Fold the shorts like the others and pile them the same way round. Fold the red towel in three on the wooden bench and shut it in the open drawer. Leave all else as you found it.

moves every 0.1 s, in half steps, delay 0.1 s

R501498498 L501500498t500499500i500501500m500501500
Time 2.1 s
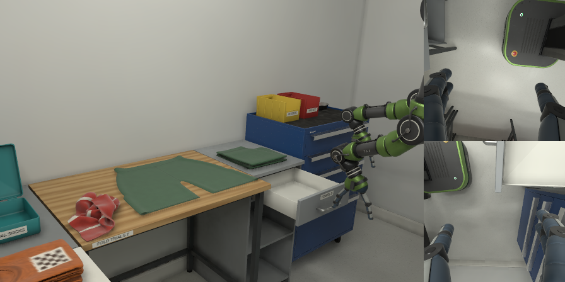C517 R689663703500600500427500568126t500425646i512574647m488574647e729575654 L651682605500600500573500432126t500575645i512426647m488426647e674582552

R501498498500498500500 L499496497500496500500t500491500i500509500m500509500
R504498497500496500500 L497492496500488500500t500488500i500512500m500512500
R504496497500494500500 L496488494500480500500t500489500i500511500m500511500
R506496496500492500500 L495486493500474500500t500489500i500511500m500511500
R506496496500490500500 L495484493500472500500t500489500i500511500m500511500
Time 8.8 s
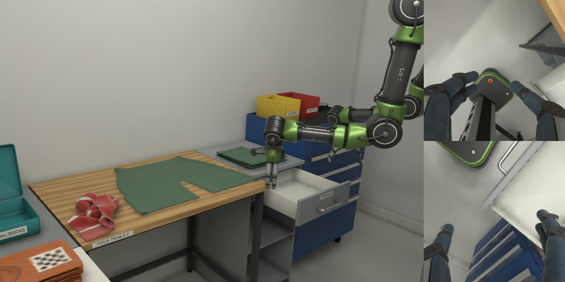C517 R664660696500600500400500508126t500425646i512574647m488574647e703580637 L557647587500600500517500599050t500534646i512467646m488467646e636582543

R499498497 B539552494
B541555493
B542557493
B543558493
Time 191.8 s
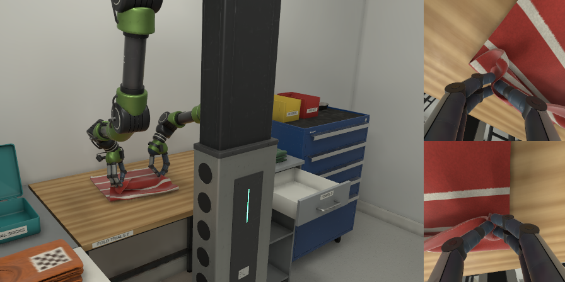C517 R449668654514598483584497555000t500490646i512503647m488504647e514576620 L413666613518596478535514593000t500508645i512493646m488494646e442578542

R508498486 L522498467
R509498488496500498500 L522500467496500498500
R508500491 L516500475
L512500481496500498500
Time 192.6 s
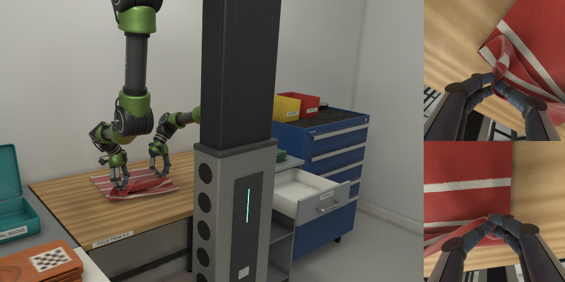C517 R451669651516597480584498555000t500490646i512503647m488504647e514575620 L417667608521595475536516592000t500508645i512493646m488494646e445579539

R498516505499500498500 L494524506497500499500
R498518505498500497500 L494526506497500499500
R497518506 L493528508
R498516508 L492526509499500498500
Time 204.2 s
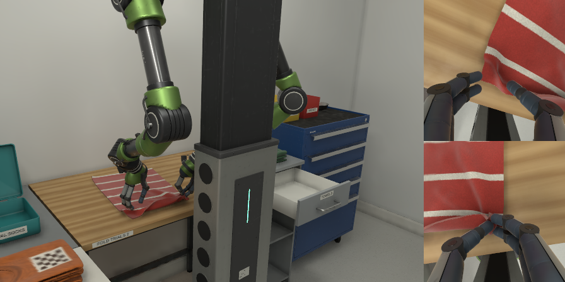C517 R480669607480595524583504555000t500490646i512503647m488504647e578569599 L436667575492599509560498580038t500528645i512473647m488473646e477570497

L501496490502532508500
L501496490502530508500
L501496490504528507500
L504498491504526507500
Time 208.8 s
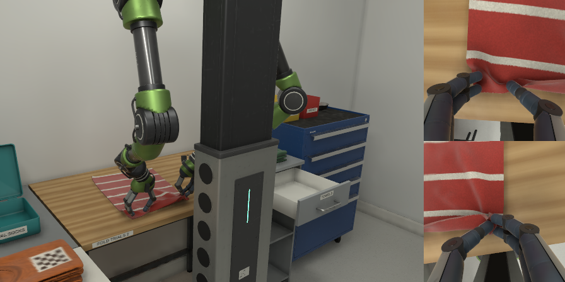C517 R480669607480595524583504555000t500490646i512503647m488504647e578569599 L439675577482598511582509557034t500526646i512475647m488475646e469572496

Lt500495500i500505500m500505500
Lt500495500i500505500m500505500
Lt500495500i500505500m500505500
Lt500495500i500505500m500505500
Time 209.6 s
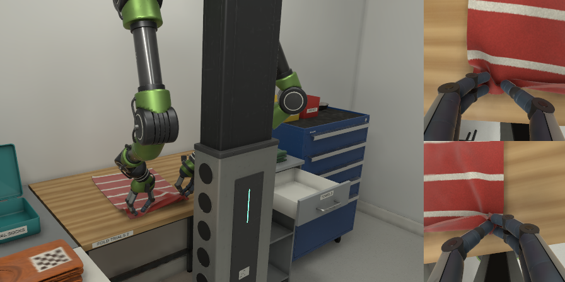C517 R480669607480595524583504555000t500490646i512503647m488504647e578569599 L439675577481598511582509557014t500518646i512486647m488486647e468572497

Lt500500499i500506500m500505500
Li500506499m500505500
Li500506499m500505500
Li500506500m500505500
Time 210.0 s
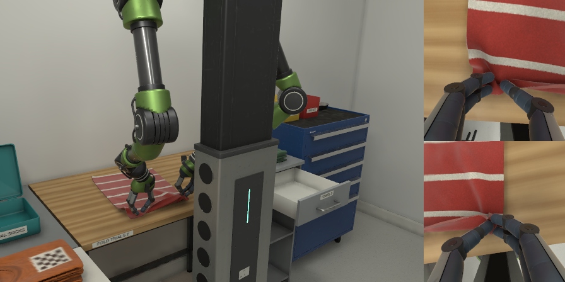C517 R480669607480595524583504555000t500490646i512503647m488504647e578569599 L439676577481598511582509557009t500518646i512493647m488492647e468572497

Li500505500m500505500
L499504498i500505500m500506500
Lt500496499i500503498m500504498
Lt500487495i500509495m500511494
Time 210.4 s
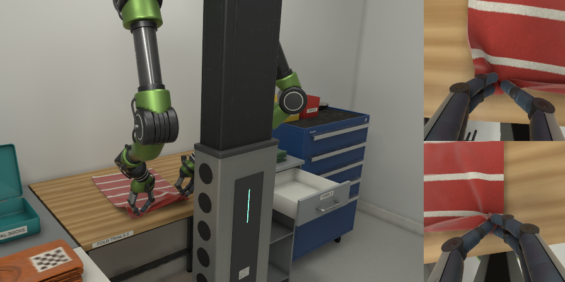C517 R480669607480595524583504555000t500490646i512503647m488504647e578569599 L439676577481598511582509557005t500518646i512498647m488495648e468572497

Lt500478491i500515492m500517491
L499502498t500477489i500515492m500517491
Lt500483492
L500502500
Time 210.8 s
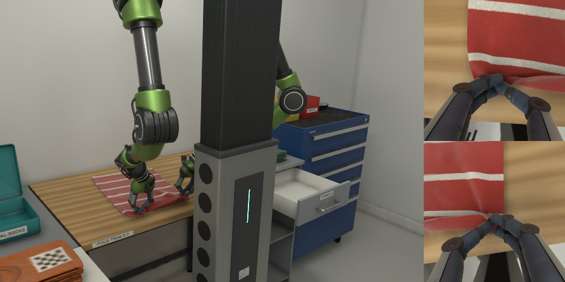C517 R480669607480595524583504555000t500490646i512503647m488504647e578569599 L439676577481598511582509557000t500509642i512504644m488502644e468572497

hold
L500504500
hold
hold
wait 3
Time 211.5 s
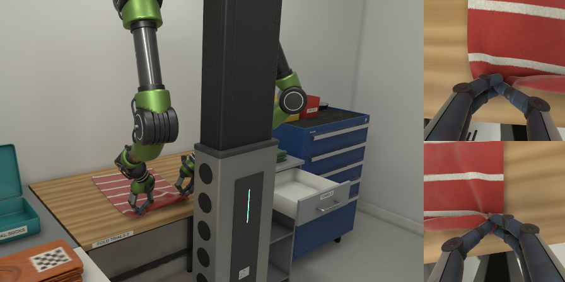C517 R480669607480595524583504555000t500490646i512503647m488504647e578569599 L439676577481598511582509557000t500508642i512504644m488503644e468572497

L500504500
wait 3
Lm500512494
hold
hold
L499498498499498498500t500489494i500508495m500508495
L499494498498498497500t500502500i500492501m500492501
L497490499496498493500t500517503i500476503m500477503
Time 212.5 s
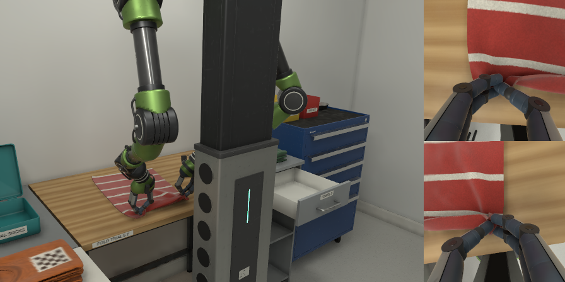C517 R480669607480595524583504555000t500490646i512503647m488504647e578569599 L439676577481598511581509557000t500508642i512504644m488503644e468573497

L497486499496500493500t500521504i500472503m500471503
L495484498494500494500t500520503
L496484498493500492500t500514501i500484500m500485500
L495482498493498492500t500506500i500491500
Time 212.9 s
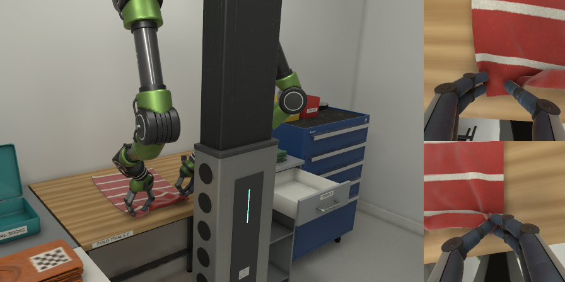C517 R480669607480595524583504555000t500490646i512503647m488504647e578569599 L438674576485599508581507558035t500529645i512477647m488476647e470573499

L495482498492498491500t500501500
L492484498491498489500m500498500
L492484498491500489500
L491484496491500489500
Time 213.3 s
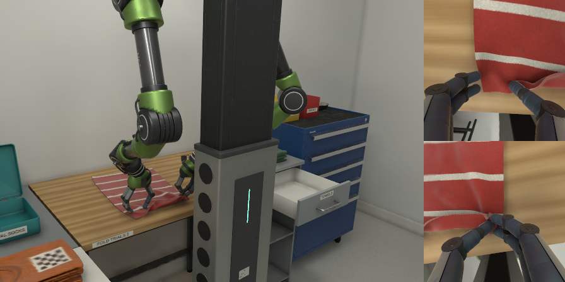C517 R480669607480595524583504555000t500490646i512503647m488504647e578569599 L438672576491599504581505558044t500532645i512470647m488470647e470574501

L491486496491500489500
L491488496492500491500
L492490498493500492500
L494492497
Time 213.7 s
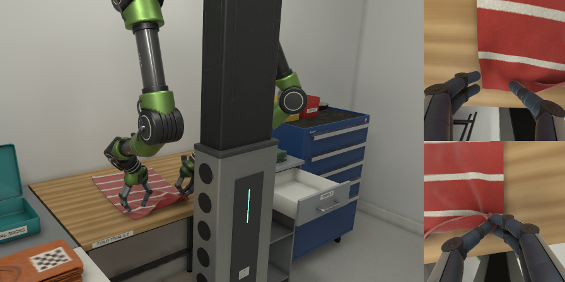C517 R480669607480595524583504555000t500490646i512503647m488504647e578569599 L436669575496600500582503558044t500531645i512470647m488470647e470574504

hold
hold
hold
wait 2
L510504501
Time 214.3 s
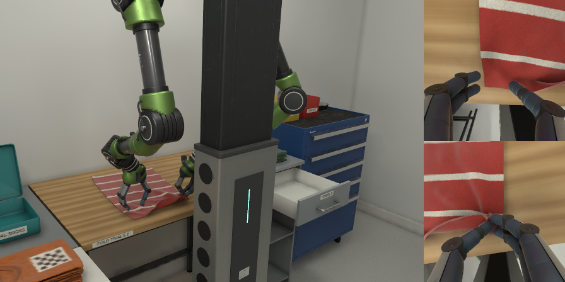C517 R480669607480595524583504555000t500490646i512503647m488504647e578569599 L436669575498600498582503558044t500531645i512470647m488470647e470575505

L519508501
L528514500
L527518499
L522522499
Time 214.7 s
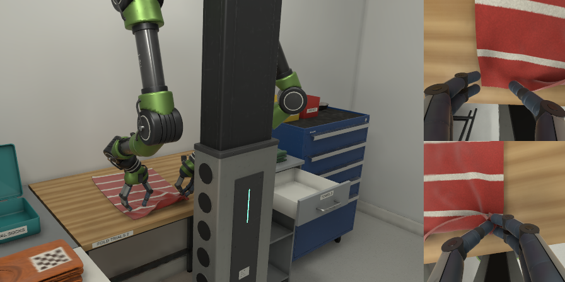C517 R480669607480595524583504555000t500490646i512503647m488504647e578569599 L438670575498600498582503558044t500531645i512470647m488470647e470574504

L513524499
L507526501
L504526500499500498500
L503518501
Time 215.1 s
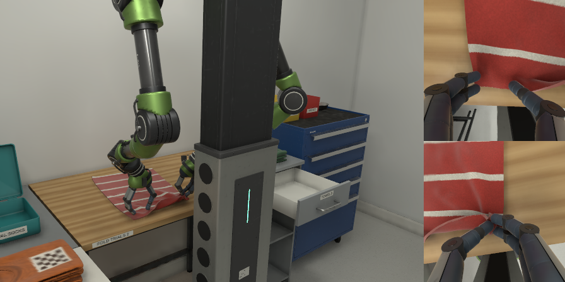C517 R480669607480595524583504555000t500490646i512503647m488504647e578569599 L441674575498600498582503558044t500531645i512470647m488470647e468575503

hold
hold
hold
hold
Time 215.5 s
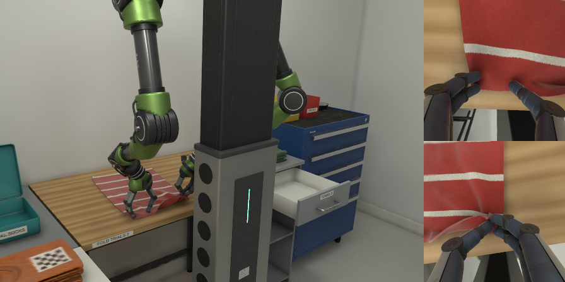C517 R480669607480595524583504555000t500490646i512503647m488504647e578569599 L441676575499600498582502558044t500531645i512470647m488470647e467575504

L500502500
L500504500
L500506500
L500506500
L499506498
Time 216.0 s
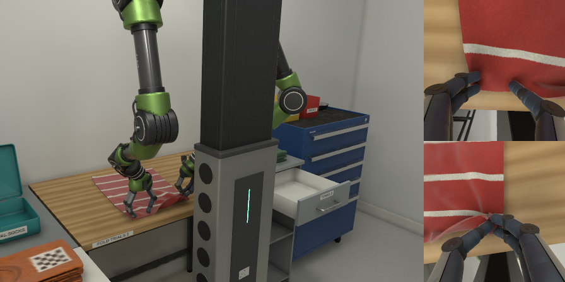C517 R480669607480595524583504555000t500490646i512503647m488504647e578569599 L441676575499600498582502558044t500531645i512470647m488470647e467575504

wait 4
L500506500
hold
hold
L499504498
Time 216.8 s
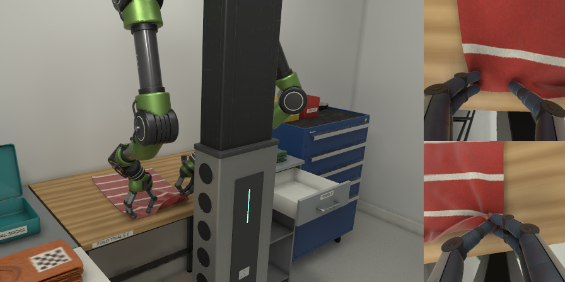C517 R480669607480595524583504555000t500490646i512503647m488504647e578569599 L441677575499600498582502558044t500531645i512470646m488470647e467575505

hold
Lt500500501
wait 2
Lt500495500i500505500m500505500
hold
Lt500495500i500505500m500505500
Lt500495500i500505500m500505500
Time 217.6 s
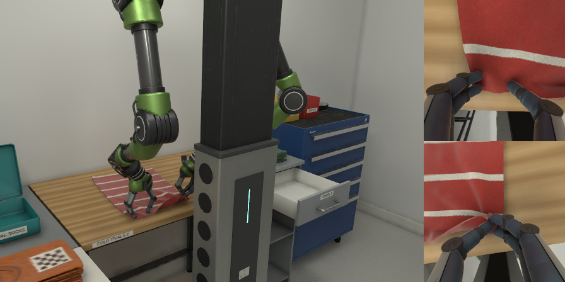C517 R480669607480595524583504555000t500490646i512503647m488504647e578569599 L441677575499600498582502558037t500528646i512474646m488474647e467575505

Lt500495500i500505500m500505500
Lt500495500i500505500m500505500
Lt500495500i500505500m500505500
L499506498t500495500i500505500m500505500
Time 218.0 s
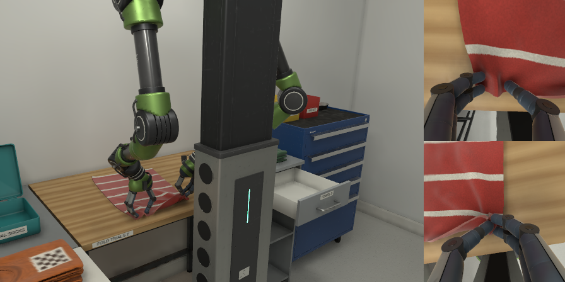C517 R480669607480595524583504555000t500490646i512503647m488504647e578569599 L441677575499600498582502558027t500523645i512479646m488479647e467575505

Lt500495500i500505500m500505500
Lt500495500i500505500m500505500
Lt500495500i500505500m500505500
Lt500495500i500505500m500505500
